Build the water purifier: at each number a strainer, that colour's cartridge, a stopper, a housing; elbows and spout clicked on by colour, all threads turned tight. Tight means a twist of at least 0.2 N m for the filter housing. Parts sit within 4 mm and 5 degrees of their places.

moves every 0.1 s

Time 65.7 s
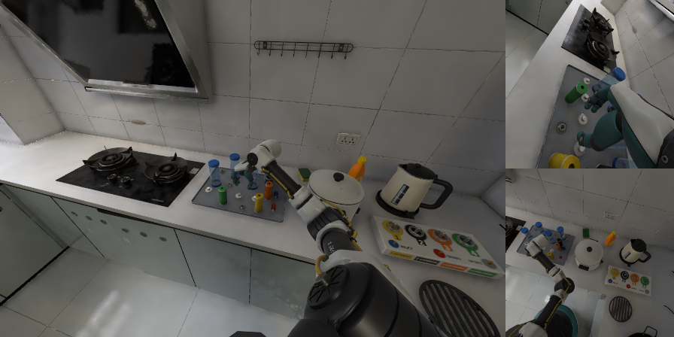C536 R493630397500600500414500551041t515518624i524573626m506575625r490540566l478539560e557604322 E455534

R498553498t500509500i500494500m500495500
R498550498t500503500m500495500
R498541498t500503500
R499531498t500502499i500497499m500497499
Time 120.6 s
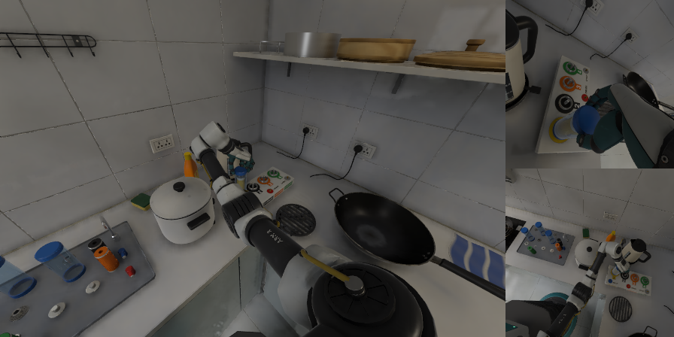C536 R491615407500600499594501535050t515513624i523578625m507578625r490543556l478542551e496590327 E455534

R500499498499523500500
hold
R500499499500503500500
hold
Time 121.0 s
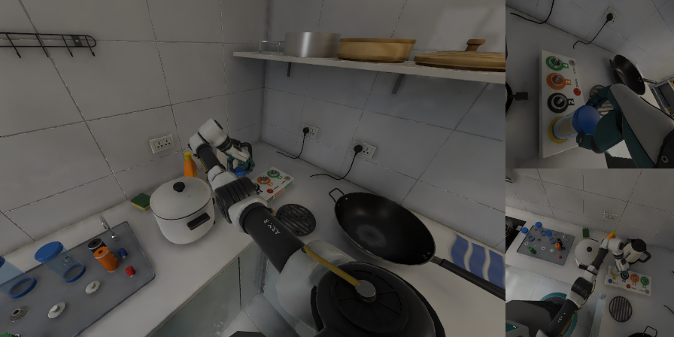C536 R491615407500600499599500515050t515514624i523578625m506578625r490543556l478542551e493581329 E455534

hold
Rt502520497i499490498m500492498
Rt501506500i500497500m500498500
R500498499500498501500t500499500i500501500m500501500
R500498499500495501500t500497500i500503500m500503500
R500498498500486501500t500497500i500503500m500503500
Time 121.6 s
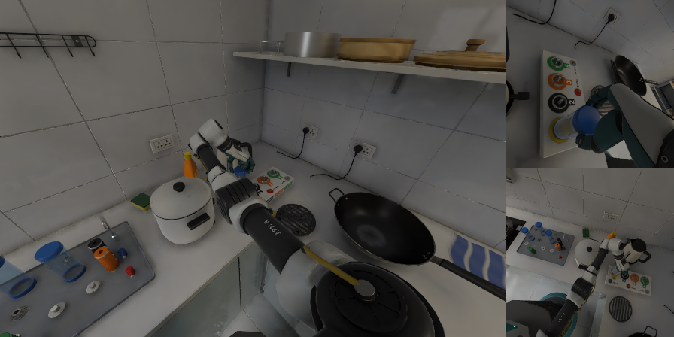C536 R490615407499600499598501518054t515511624i523580625m506580625r490543556l478542551e494583329 E455534

R500497498500475500500
R501497498501463500500
R501497498501454500500m500501500
R501497497501449501500r500498504l501498502
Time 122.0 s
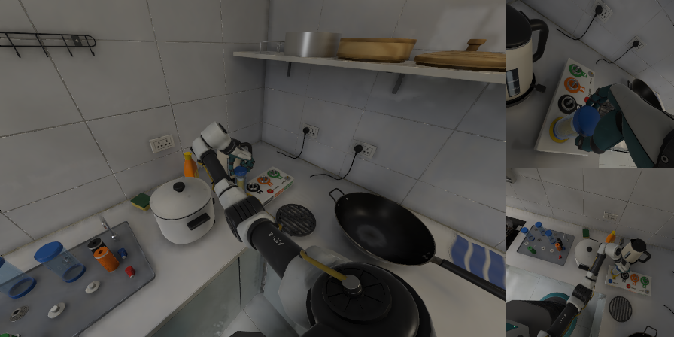C536 R491615407499600499582502558058t515510624i523582625m506582625r490543556l478542551e501597325 E455534

R501497498500447500500t500501500l500499503
R500497498501446500500r500498507l501498506
R499497499501446500500r500499505l500499504
R499497498501446501500t500501500r500499504
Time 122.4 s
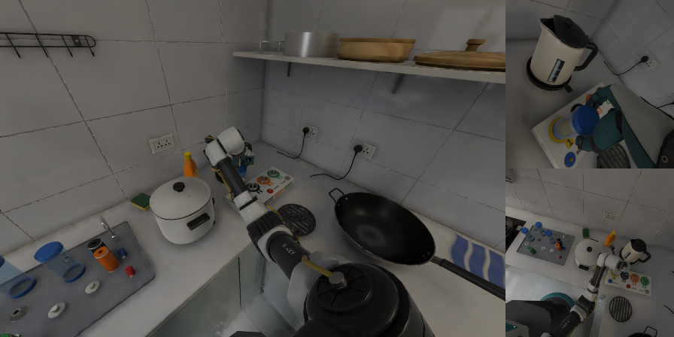C536 R491615407500600499525501597057t515510624i523582625m506583625r490540562l479540556e516608322 E455534

R500496498500446501500t500501500r500500502l500500502
R500497498500445501500r500500502
R500497499500446501500r500500502
R500497499500446501500r500500502l500500501
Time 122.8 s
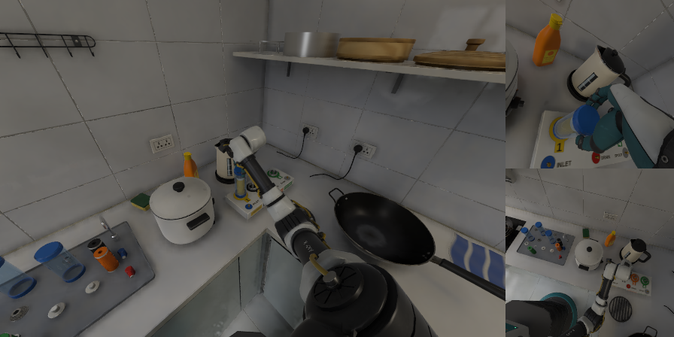C536 R490615407500600499456501590057t515511624i523582625m506583625r490540565l478540558e536606326 E455534

R500497499500446502500
R500496499500446502500
R500496499500447502500l501500501
R501496500500451501500
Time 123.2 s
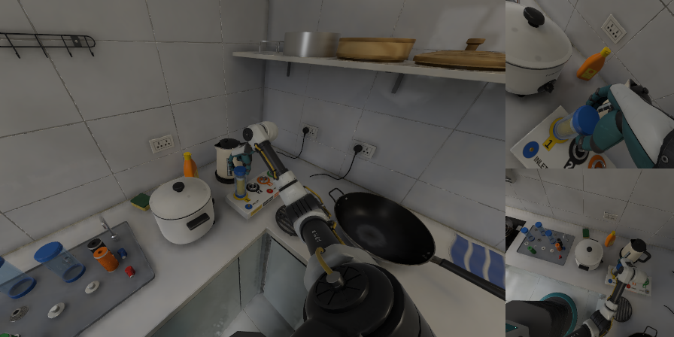C536 R490615407500600499408500539057t515511624i523582625m506583625r490540566l478540559e540596331 E455534

R500497499500456501500l501499501
R500497498500471501500
hold
hold
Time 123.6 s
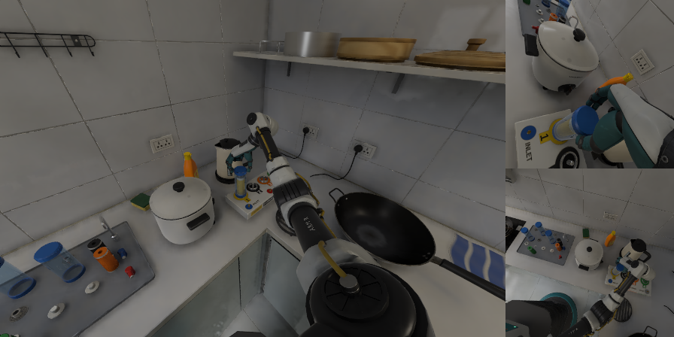C536 R490614407499600498400499498057t515511624i523582625m506583625r490540566l479539560e531587336 E455534

hold
hold
R500498499501493500500t500505500i501495500m500495500
R499498499501486500500
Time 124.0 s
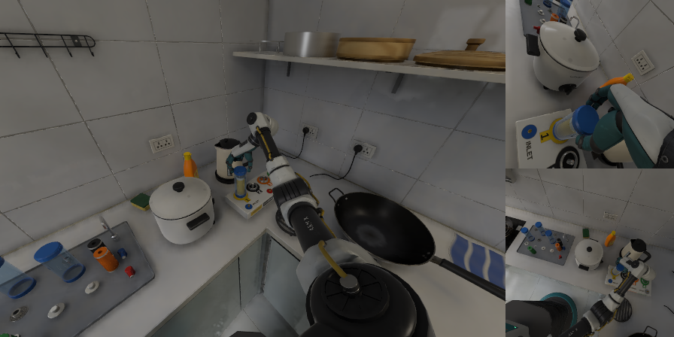C536 R490614407499600499400499496056t515512624i523582625m506582625r490540566l479539560e530586337 E455534

R499498498500482500500t500505500i501500500m500499500
R500498498500482500500i500499500m500499500
R500498497500483500500t500512499i499495500m500496499r500500498l500501498
R500498496500488500500t500518497i499490499m500491498r500500497l500500497
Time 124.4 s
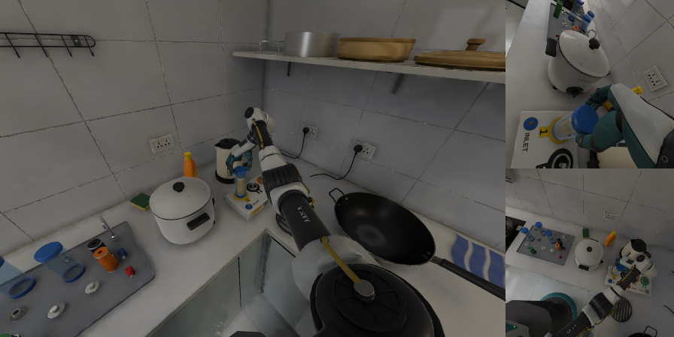C536 R490614407499600499404498473052t516514625i524581625m506581625r490540566l479539559e521575340 E455534

R500498496500493500500t500520497i499489499m500490498
Rt500521497i499489499m500489498r500500497l501500497
R500498497501502500500i499489499r500500497
R501498497501508499500t500521496l501501498
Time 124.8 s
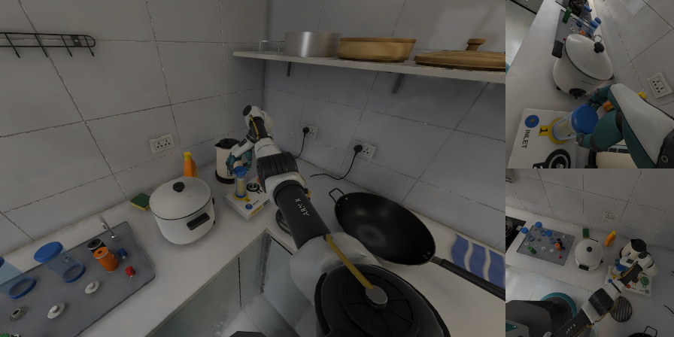C536 R490614407499600498405498468050t516514625i524580625m506579625r490540562l479539556e519569340 E455534

R501498497501513499500m500490498r500500497l500500498
R501499497500516500500
R500499497500521500500r500500497l500500498
R500498497500529500500
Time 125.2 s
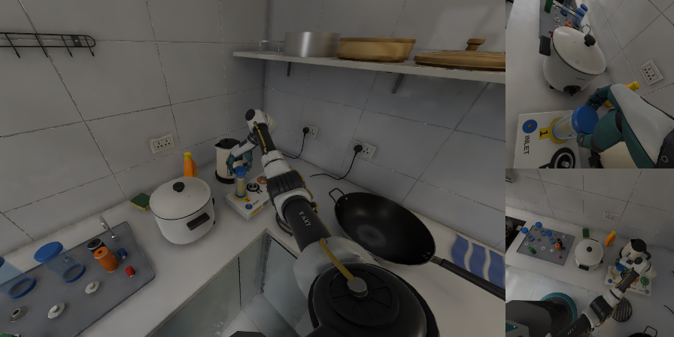C536 R490614407499600499401499488050t514515624i524580626m507580625r491540559l479539554e527583338 E455534

R500498497500535500500
R500498497499541500500t503521496r499501498l500501499
R500499497499547500500
R499499497499552499500
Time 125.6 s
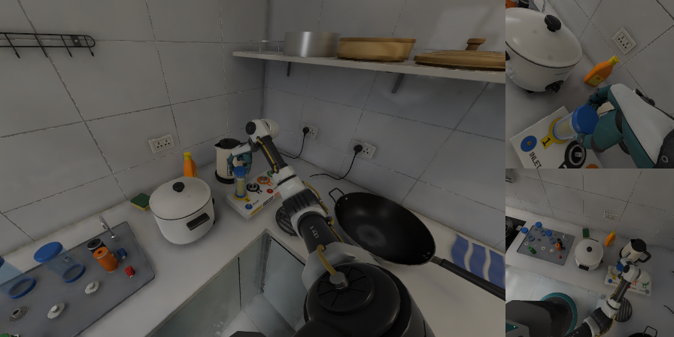C536 R490614407499600499408500539050t514515624i524579626m507580625r490541557l479541552e540596331 E455534

R499498497500555499500r500502499l500501499
R499498498500556499500
R499498498500557499500
R499498498499557499500
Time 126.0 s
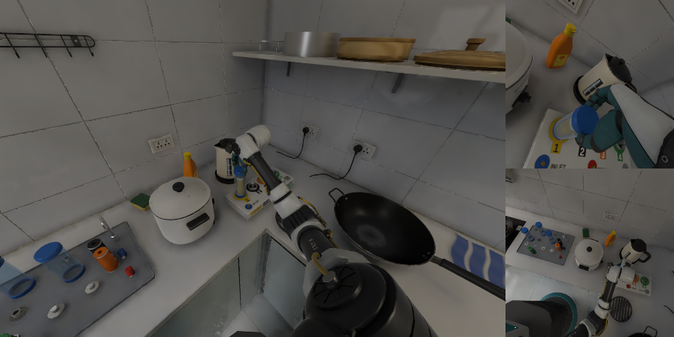C536 R490614407499600499456500590050t514514624i524579626m507580625r490542556l478541551e537606325 E455534

R499498499499557499500
R499498499499558499500
R500498499499558499500
R500498499498557499500
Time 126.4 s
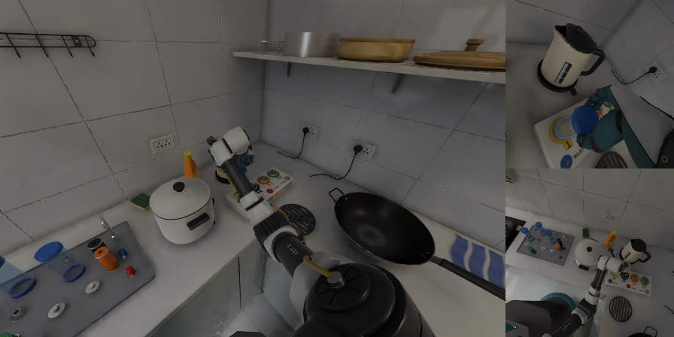C536 R491615407498600500529501596050t514514624i524579626m507579625r490542556l478542551e516608323 E455534

R499498499498557499500
R499498498498552498500t504522496m499491498r500501499
R499498498499542498500
R500498498499528499500
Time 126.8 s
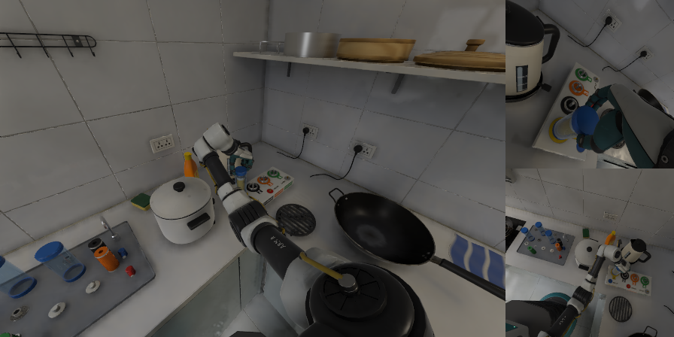C536 R491615407499600500582501557050t515513624i524578625m506578625r490543556l478542551e501597325 E455534

R500497498499514500500
hold
hold
Rt503518498i499493499m500493499
R499498499t501507500i500497500m500497500
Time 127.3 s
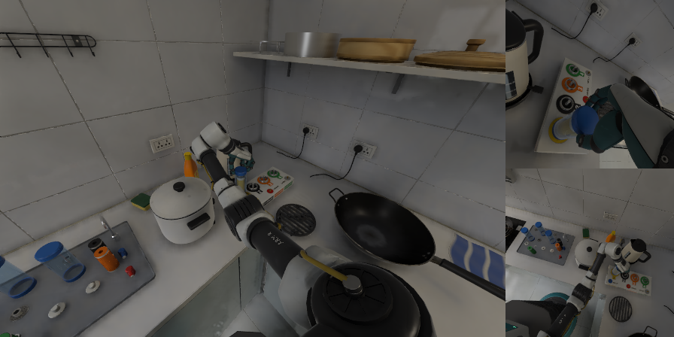C536 R491615407499600500588501547050t515513624i524579625m506578625r490543556l478542551e498594326 E455534

R499498499499498500500t500499500i500501500m500501500
R499498499499495500500t500497500i500503500m500503500
R500498498499485500500i500503500m500503500
R500498498500475500500
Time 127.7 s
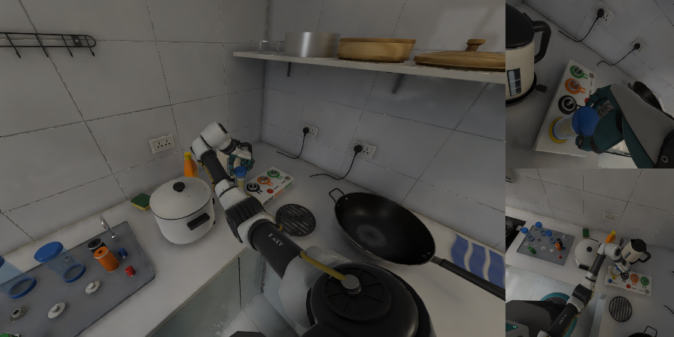C536 R491615407499600499582501557056t515510625i524581625m506581625r490543556l478542551e499596325 E455534

R500498498500461501500r500500501
R500497498500452501500t500501500i500501500r500499502l501498503
R500497498500447501500r500498506l500498505
R500497498501446501500m501501500r500499504l500499504
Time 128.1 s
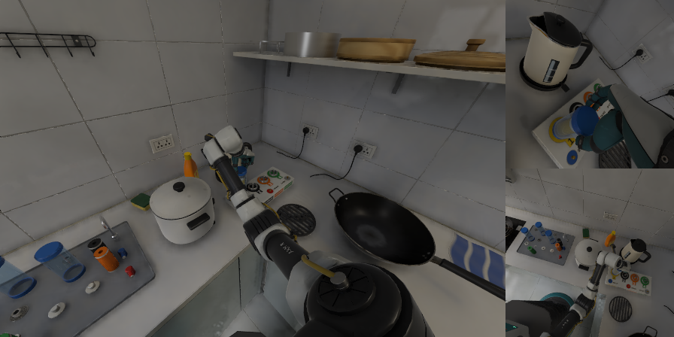C536 R491615407499600498534502594056t515511625i524582625m506582625r490541559l478540554e512606323 E455534

R500498498501445501500r500497504l500499502
R500498498501445500500r500498504l500500502
R499498498500445500500
R499498498500446501500
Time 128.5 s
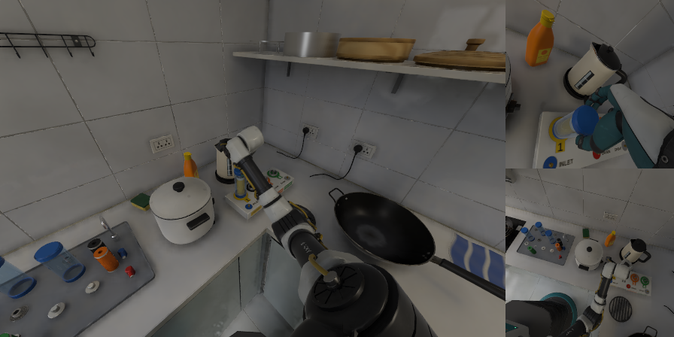C536 R490615407501600499463501593057t515511625i524582625m506582625r490539564l478539557e532607325 E455534

R500498499500446502500r500500502l501500502
R500498499500446502500r500501501
R500497499500446502500r500501501
R500497499500446501500r500501501l500500501
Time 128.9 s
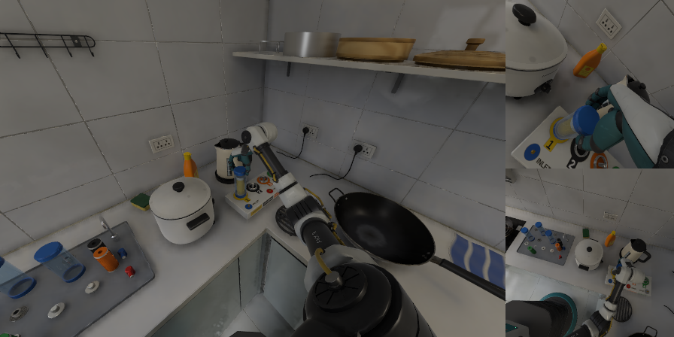C536 R490615407500600499411500546057t515511625i524582625m507583625r490540565l479539558e541599330 E455534

R501497500500450501500l500500501
R500497499500456501500
R500497498500472501500
hold
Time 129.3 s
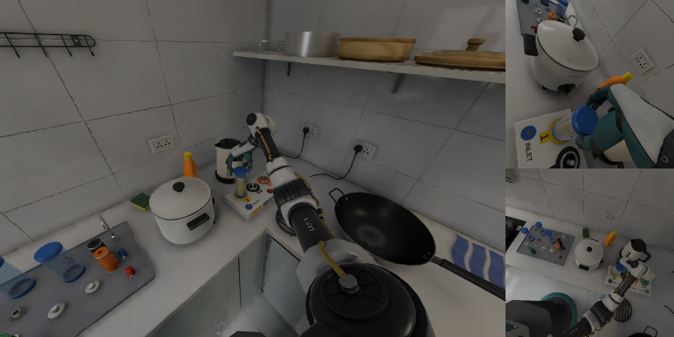C536 R490614407499600498400499498057t515511625i524583625m507582625r490540566l479539559e531587336 E455534

hold
hold
hold
R500499499500493500500t500505500i500495500m500495500
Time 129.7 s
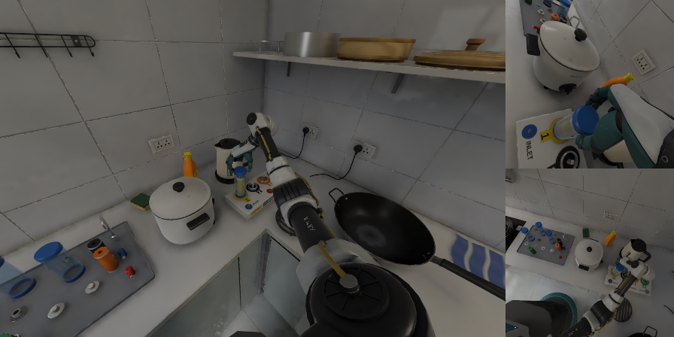C536 R490614407499600499400499498057t515511625i524582625m507583625r490540566l479539559e531587336 E455534

R499499499500486500500
R499498498501482500500i500500499m499500500
R500498498501482500500t500504500i500499500m500499500
R501498498500483500500t500512499i499495500m500496499r500500498l500500498
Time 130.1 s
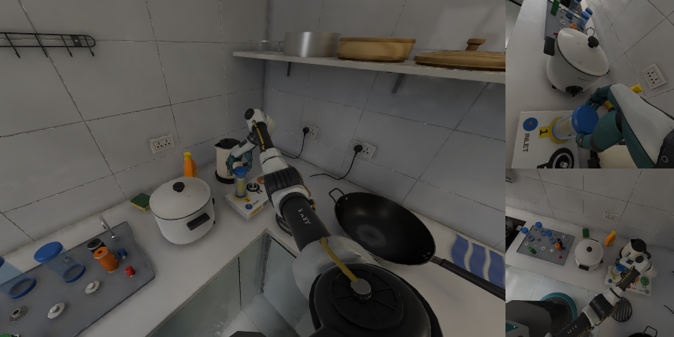C536 R490615407499600499403499475053t516514625i524582625m506581625r490540566l479539559e524579339 E455534

R500497497500488500500t500519497i499490499m500491498r500500497
R500497495500494500500t500519497i499488499m500490498l501500497
Rt500520496i499487498m500489497r500500497
R501498496500502500500m500490498r500500497l501501498
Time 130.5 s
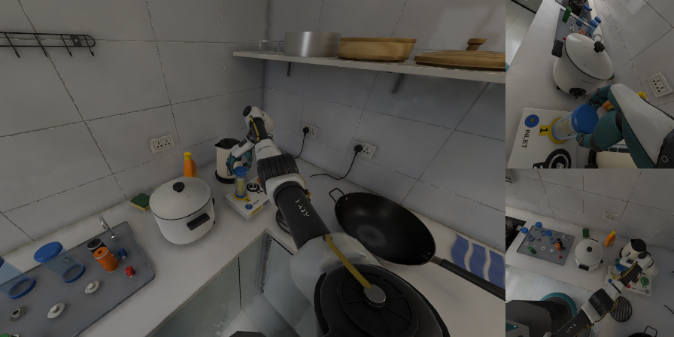C536 R490615407499600498405498468050t515515624i523580625m506579625r490540562l479539556e519569340 E455534

R501498497501508500500l500500498
R501498496501513500500r500500497l500500498
R501498496500516500500
R501498497499521499500r500500497l500501498
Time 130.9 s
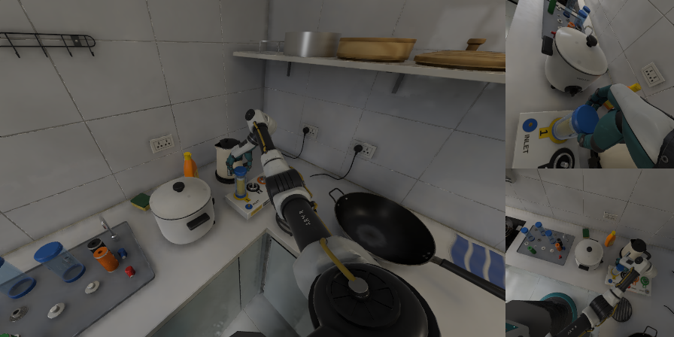C536 R490615407499600499401499484049t513515624i524580625m506579625r491540560l479540554e525581338 E455534

R500498497500529499500
R500498497500535499500
R500498496500541500500t503521496i499489499r499501498l500501498
R500498497500547500500
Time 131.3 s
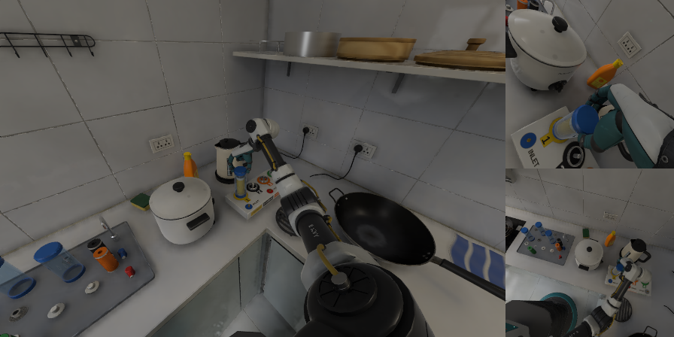C536 R490615407500600499405500531049t513515624i524580625m506579625r490541557l479541552e537593333 E455534

R499498497500552500500
R499498497500555500500t505520497r500502499
R499498498499556500500
R499498498499557499500
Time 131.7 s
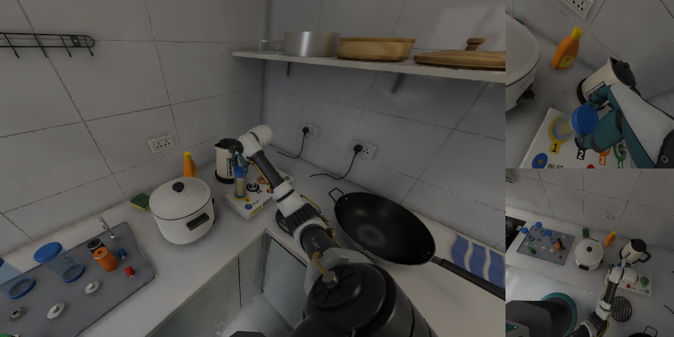C536 R490615407498600499448500585050t514515624i524580625m506579625r490542556l478541551e541603326 E455534

R499498498499557499500
R499498498499558499500
R499498498499557499500
R499498499499557498500
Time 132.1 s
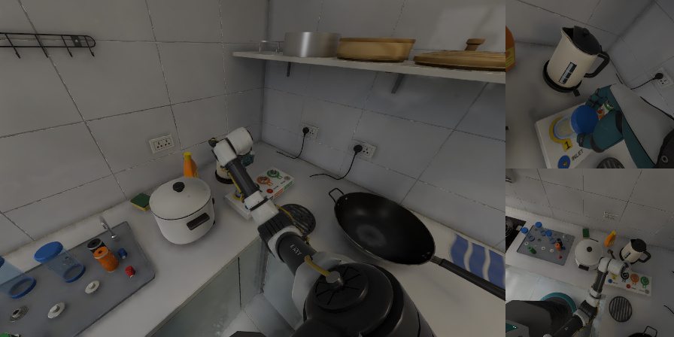C536 R491615407498600499520501598050t514514624i524579625m506578625r490543556l478541551e522609323 E455534

R499498499499556498500
R499498499499557498500
R499497499499552499500
R499497499499542499500
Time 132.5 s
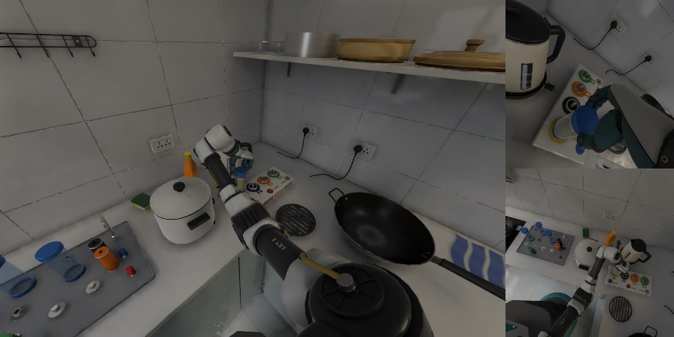C536 R491615407498600500574501567050t514514625i524579625m506578625r490543556l478541551e503601324 E455534

R499497499499528499500
R499497499499514499500
hold
Rt505522496
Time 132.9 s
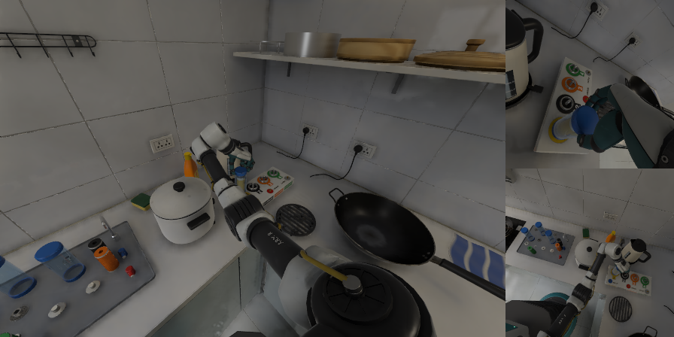C536 R491615407499600499589501546050t514514625i524579625m506578625r490543556l478541551e498594326 E455534

hold
Rt504518497i499492499m500494499
Rt501507500i500497500m500498500
Rt500499500i500501500m500501500
R499497499499498500500t500497500i500503500m500503500
R499497499499495500500t500497500i500503500m500503500
R500497499500487500500
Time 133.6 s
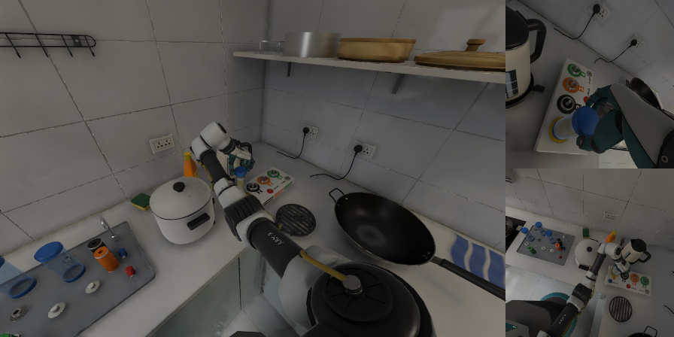C536 R491615407499600499587501550056t513510625i524581625m506581625r490543556l478541551e498594325 E455534

R500498498500476500500r500500501l500500501
R501499498500463501500t501500500m500501500r500500503l500499503
R500498498500453501500t502501500r500499504
R500498498501447501500r500498507l501498506
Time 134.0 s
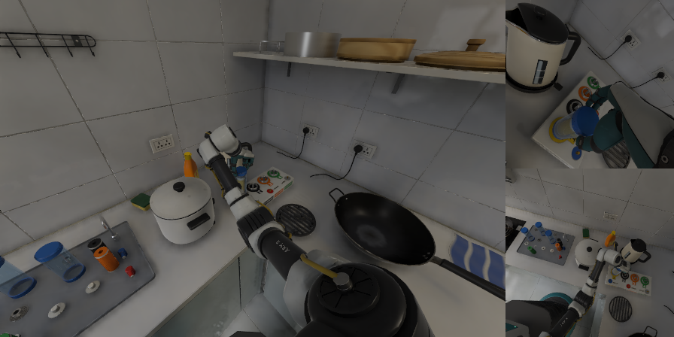C536 R491615407499600498552502586057t514510625i524582625m506582625r490542559l478540554e507604323 E455534

R500497498501446500500r500499504l500500503
R500498498501446500500r500501504l500500503
R499498498500446501500t500501500r500500502l500500502
R499498498500445501500
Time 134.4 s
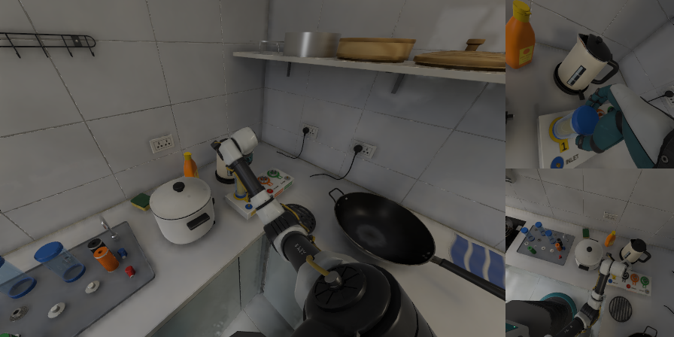C536 R490615407500600499483501598056t515511625i524582625m506582625r490541564l478540558e526609324 E455534

R500497498500445501500r500499501
R500498498500445501500r500499501l501500501
R500498499500446502500r500499501
R500498499500446502500
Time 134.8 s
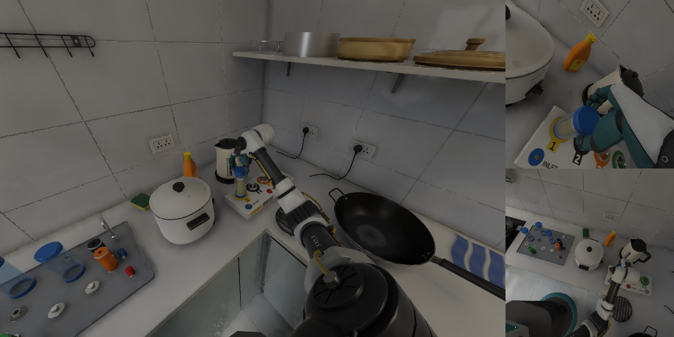C536 R490615407500600499428501569056t515511625i524582625m506582625r490540565l479540559e541601328 E455534

R501497500500446502500r500500501l500499501
R501497500500450501500
R500497499500456501500
R499497498500470501500
